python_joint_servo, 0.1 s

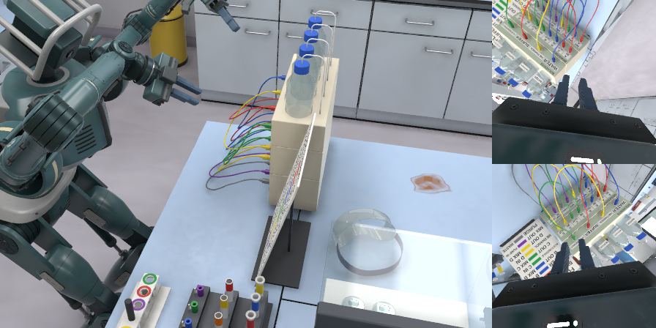R joints 137 22 -93 121 -97 67 -58, 388 46 320, 71 36 -60, -1 86 51, 19. L joints 144 101 -99 107 -72 85 -154, 386 454 311, 71 -35 -61, 0 87 -49, 19. Torso joints 282. Base. Camera 771 -1043 1048, -18 75 -64, 97 23 0
right.servo_j([2.399, 0.391, -1.617, 2.118, -1.694, 1.170, -1.013])
right.gripper.move(0.019)
left.servo_j([2.517, 1.763, -1.720, 1.864, -1.252, 1.482, -2.680])
left.gripper.move(0.019)
torso.move(0.282)
base.move(0.000, 0.000, 0.000)

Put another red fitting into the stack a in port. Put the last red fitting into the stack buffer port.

right.servo_j([2.406, 0.400, -1.607, 2.130, -1.679, 1.178, -1.012])
left.servo_j([2.519, 1.760, -1.701, 1.853, -1.245, 1.508, -2.681])
